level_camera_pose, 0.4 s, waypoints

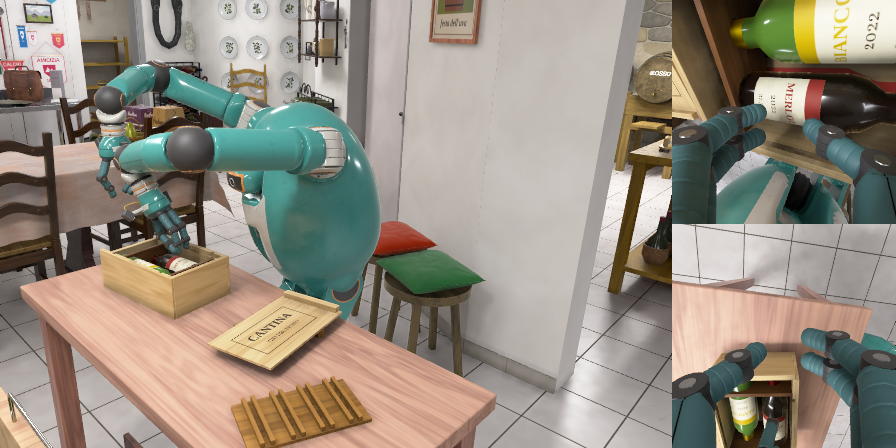R -563 402 1407, 0 100 2, 55 -1 83, 28, tips 0 -23 146, 12 22 146, -12 22 147. L -373 494 1239, 46 87 -16, -61 44 66, 30, tips 0 25 146, 12 -22 147, -12 -23 146. Base. Camera 1441, 1 33 95, 100 -3 0
R359601602500600502555499583028t500500500i500500500m500500500 L407623560546587484439544566030t500500500i500500500m500500500 B500500500

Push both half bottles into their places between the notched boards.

R359601602500600502555499583029 L409626563547587484440544566031
